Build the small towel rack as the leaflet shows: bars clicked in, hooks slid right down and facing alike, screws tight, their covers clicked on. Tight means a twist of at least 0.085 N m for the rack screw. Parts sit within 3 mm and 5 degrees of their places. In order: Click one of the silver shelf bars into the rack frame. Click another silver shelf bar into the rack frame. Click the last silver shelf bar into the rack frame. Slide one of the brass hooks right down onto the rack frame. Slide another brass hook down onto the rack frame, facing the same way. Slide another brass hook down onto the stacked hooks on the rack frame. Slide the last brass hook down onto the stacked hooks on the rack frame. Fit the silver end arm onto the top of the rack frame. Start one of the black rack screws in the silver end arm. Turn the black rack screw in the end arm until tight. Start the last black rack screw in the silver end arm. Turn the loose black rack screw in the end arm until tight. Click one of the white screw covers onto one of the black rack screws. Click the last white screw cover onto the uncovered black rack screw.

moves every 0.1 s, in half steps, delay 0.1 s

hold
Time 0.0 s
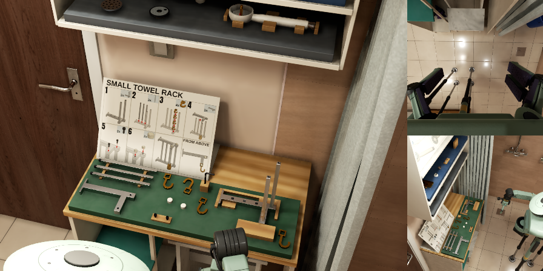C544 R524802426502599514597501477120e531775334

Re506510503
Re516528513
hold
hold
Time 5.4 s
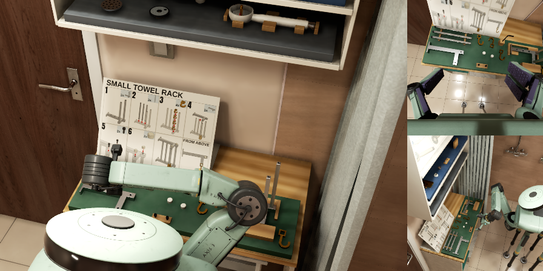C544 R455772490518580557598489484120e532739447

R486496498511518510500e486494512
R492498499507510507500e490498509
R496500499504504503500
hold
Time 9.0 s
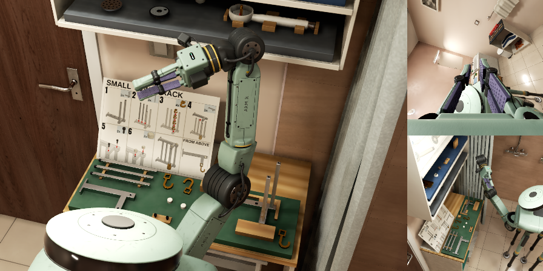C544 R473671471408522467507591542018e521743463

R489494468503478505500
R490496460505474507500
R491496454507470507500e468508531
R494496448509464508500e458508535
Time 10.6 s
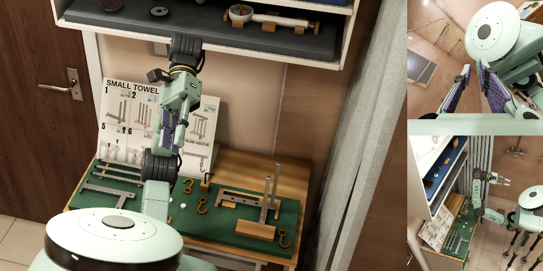C544 R494681438499526403430569519018e475752487

R565578562512432522500e385522495
R552586576512434522500e385520487
R536592589510436524500e384522479
R520600599510436526500e382522468
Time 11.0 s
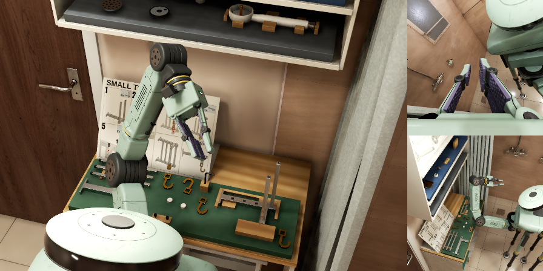C544 R508697449538537415418555488018e452757487

R502608608510436528500e385522460
R484610609510440528500e391522451
R466614608508442528500e394522444
R449614599506446527500e403520439
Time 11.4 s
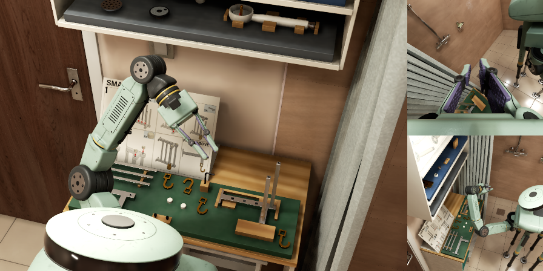C544 R509719471562551440421541454018e429763479

R434614594504450527500e408520432
R423612582502454527500e417520429
R415610569500456526500e423520426
R407606557500460524500e431518426
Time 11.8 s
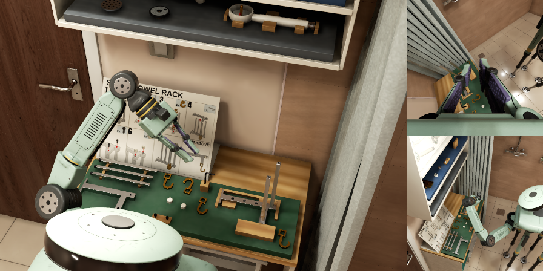C544 R496743491568564465437529428018e409768466

R401604546498462524500e436518420
R403596534496466522500e447516426
R409590523497470520500e455512428
R413584514497474520500e461514431
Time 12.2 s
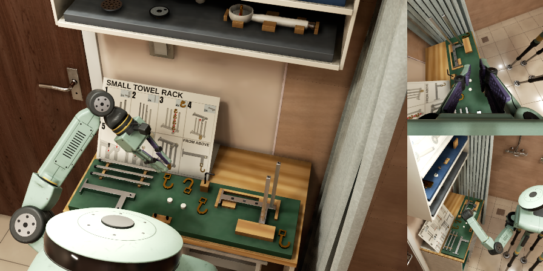C544 R476765500565574482455518413018e396772450

R416578506495476517500e467514434
R425566500495478515500e473512441
R434558495496482513500e479508446
R442552492496484512500e483510455
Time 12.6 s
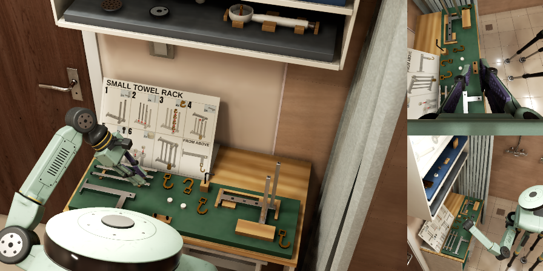C544 R459781502558581490469511405018e389775437

R453542492496488510500e487508459
R463534492497490508500e491506470
R473524493497494506500e494502477
R483516495497496504500
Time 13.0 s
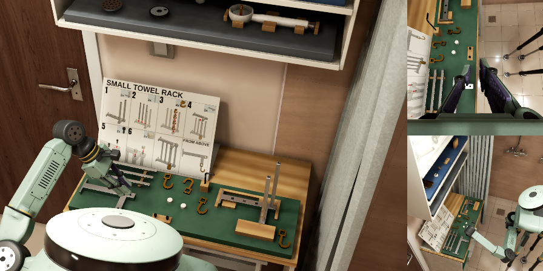C544 R448790500554584493478506403018e386777428

R490508498
hold
R500500500
hold
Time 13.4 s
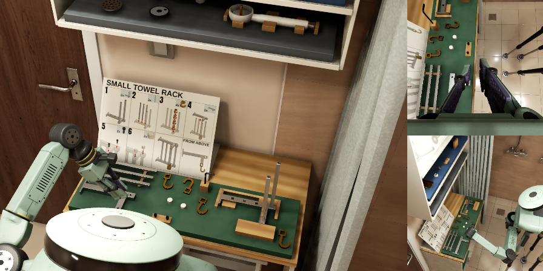C544 R446793500553585493480505402018e385778426

hold
R501520543517500519500
R500540587534498540500
R500548609540496551500
R496546609536494551500
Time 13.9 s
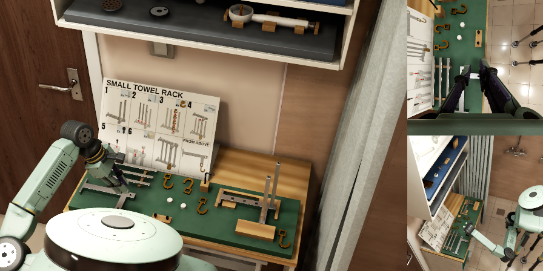C544 R446798511537593507479515403018e387775430

R492544608524494549500
R491546604507494542500
R487550599483498530500
R485550587464500520500
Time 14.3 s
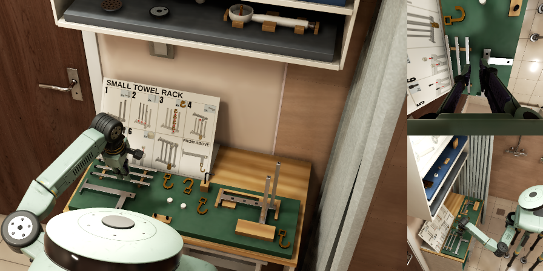C544 R444807532506598517476518405018e394767443

R490534557470500511500
R498514524
R497502504498498502500
hold
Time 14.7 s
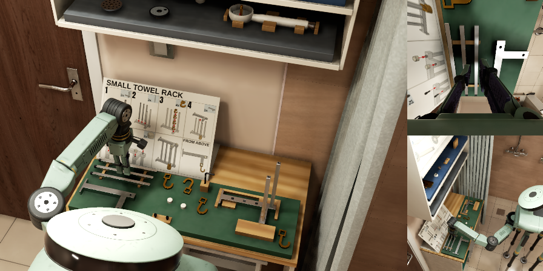C544 R442813542500600500475500403018e405766461

hold
R502500500
hold
hold
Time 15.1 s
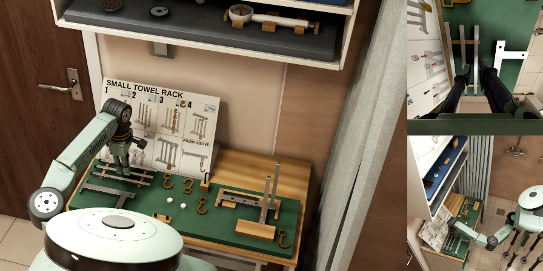C544 R442813542500600500476500403018e405766461

hold
R498516500506500523500
R496532497512500549500
R499540496515502557500
R496538497514502551500
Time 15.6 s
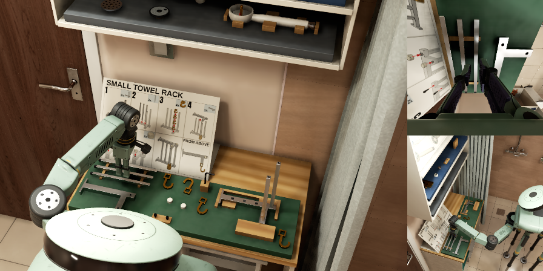C544 R442817542484599504476500403018e407763461

R496538499509500534500
R500536500504500515500
R500526500
R500514500
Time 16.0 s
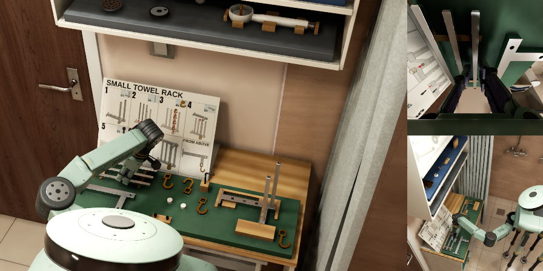C544 R442824542459591510476500403018e411760464

R500504500500500500500
R500500500500500500482
hold
hold
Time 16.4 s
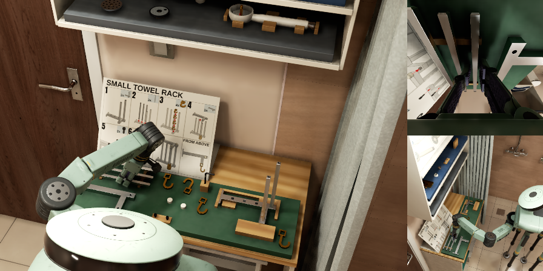C544 R442826542459591510475500403018e411761465

hold
hold
hold
hold
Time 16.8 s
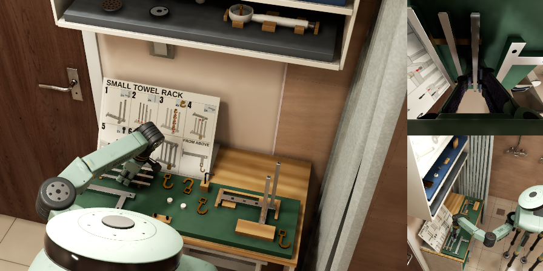C544 R441826542459591510475500403010e411761465

hold
hold
hold
R504472499
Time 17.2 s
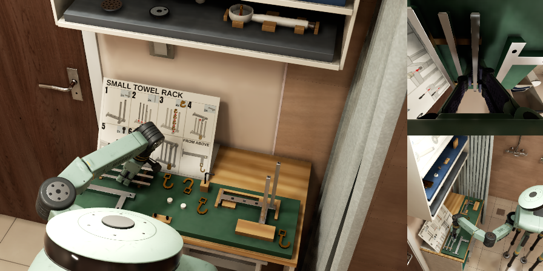C544 R441826542459591510475500403009e411761465

R515446496499500496500
R555438485493504481500
R600448474490506466500
R629456469487508457500
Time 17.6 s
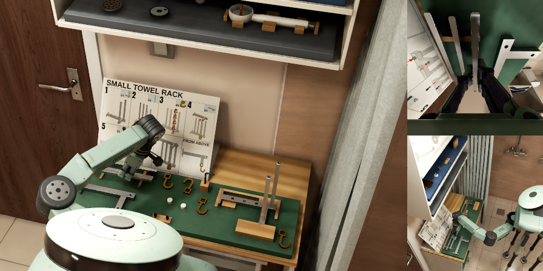C544 R446818540464593509474500403009e412758464

R633460470485506455500
R639458469484506449500
R639458467485502445500
R639456467486498441500
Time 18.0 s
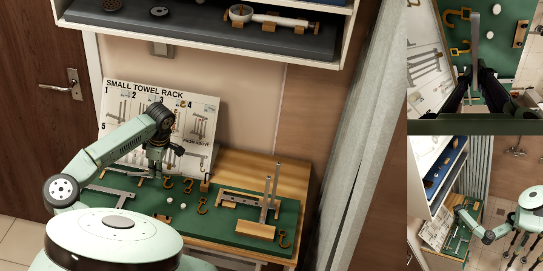C544 R473809534495600501470500405009e415760468

R637458466484496440500
R641458467480494436500
R641460469478494436500e508562528
R637464470479494434500
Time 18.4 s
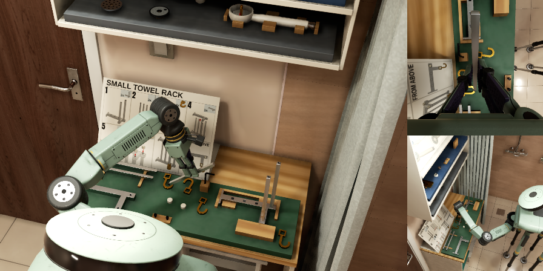C544 R502800527537592491472501404009e417770474

R636468472479496432500
R636476474481498430500
R632482477481498430500
R600496482488500451500
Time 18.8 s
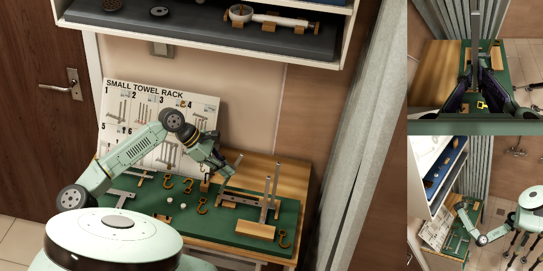C544 R531793522575563481475500403009e420787480

R569510487492500472500
R538514490
R515510496
hold
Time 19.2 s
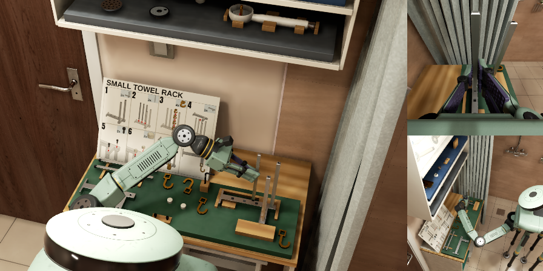C544 R546794519588543477475500403009e425801483

hold
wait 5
R502502498
R507504497
R509506497
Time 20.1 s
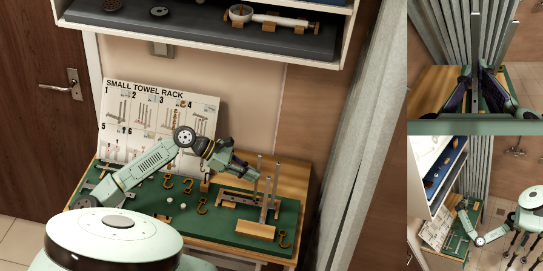C544 R547794519588543477475500403009e425801483

R509506497
R506508499
R504510499
R500510500
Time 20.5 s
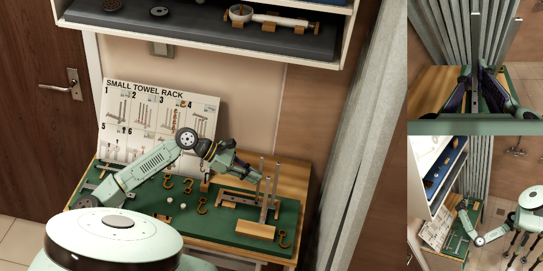C544 R548795518588543477475500403009e426802483

R500510500
R500512500500500500500
R500512500
R498512500
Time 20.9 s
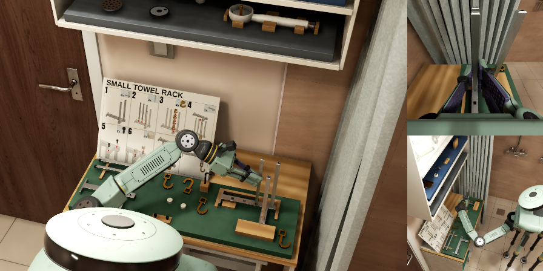C544 R549798518588542477475500403009e425803483

R500512500
R500516500
R502522500
R502524500
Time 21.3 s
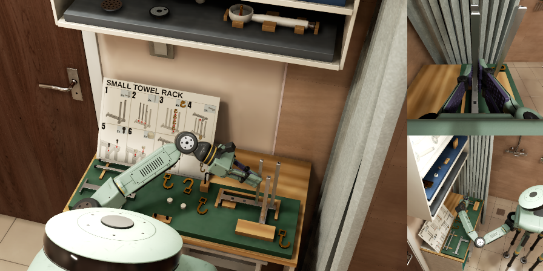C544 R548798518588541478475501403009e425805483

hold
R502502500500500502500
hold
hold
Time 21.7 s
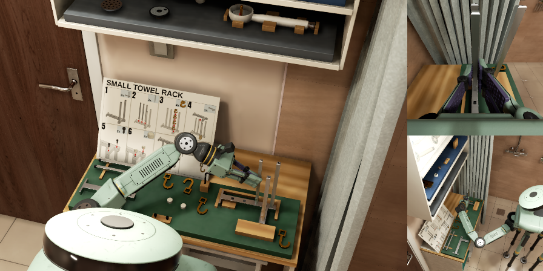C544 R548799518589541478475501403009e425805482

hold
hold
hold
R500500500500500500500
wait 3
R500500500500500500513
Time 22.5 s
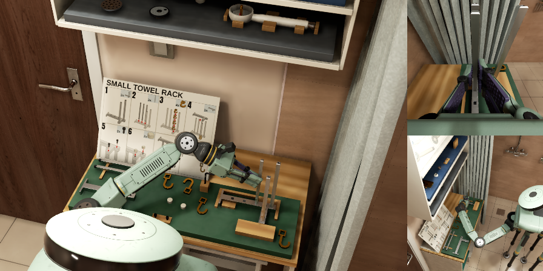C544 R548799518588541478476500403009e425805483

hold
hold
hold
hold
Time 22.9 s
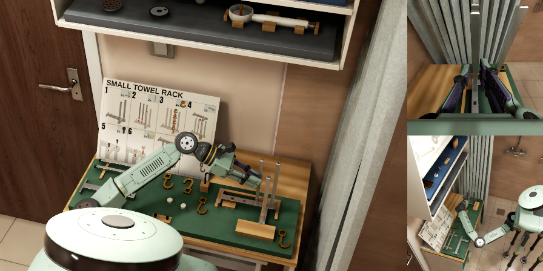C544 R548799518588541478475500403019e425805483

hold
R464496510502500502500
R426492520503498507496
R391494530517492519500
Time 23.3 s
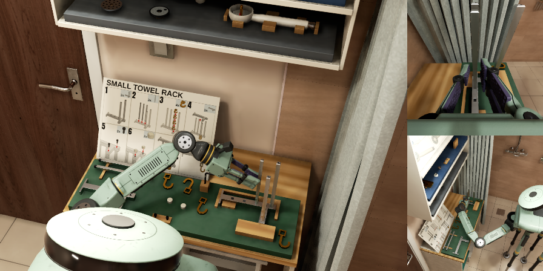C544 R547799518588542478475501403022e424805482

R383504533535488534500
R376510536545482546500
R374514540548480553500
R369518543549478557500
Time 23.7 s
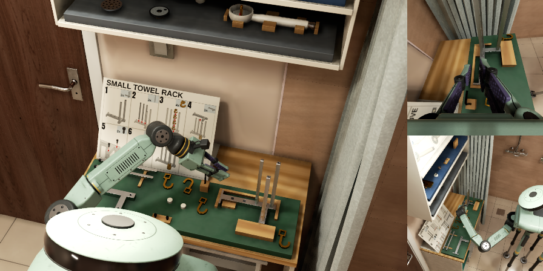C544 R519799526575566501484520403018e411794473

R365520542547476557500
R367520543543474556500
R367522545538474553500
R367524545522480550500e484436451
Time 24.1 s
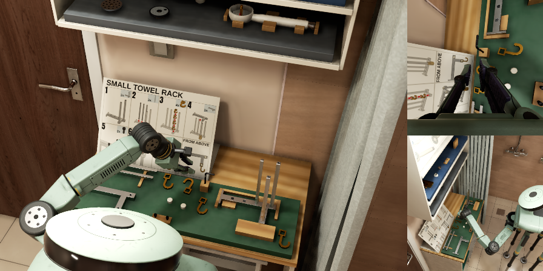C544 R495803534546583532487542410018e400777458

R367526543505486545500
R369528541479494539500
R376532538458500532500
R382532537443504525500
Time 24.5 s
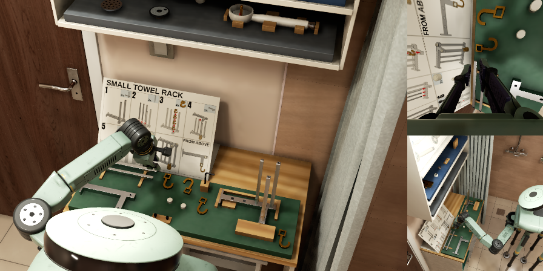C544 R464809544512593535480537409018e399766452

R391530534438504522500
R430518521455502513500
R470508509479502507500
hold
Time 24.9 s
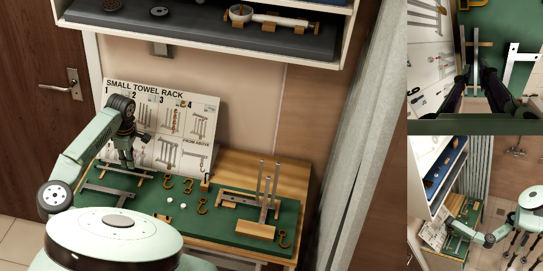C544 R445814550501600501476501403018e410765466

hold
hold
hold
hold
hold
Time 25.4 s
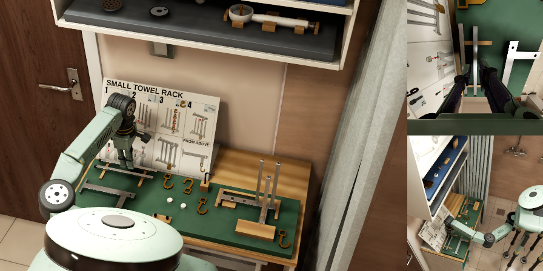C544 R445813550500600500475500403018e411765467

hold
R498516500506500523500
R496532499512500547500
R498538502515500557500
R496536501513500553500
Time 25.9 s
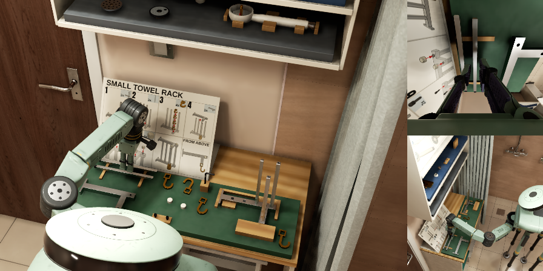C544 R444818550479598506475500403018e412762467

R498536502509500534500
R500536500504500515500
R500526500
R500514500
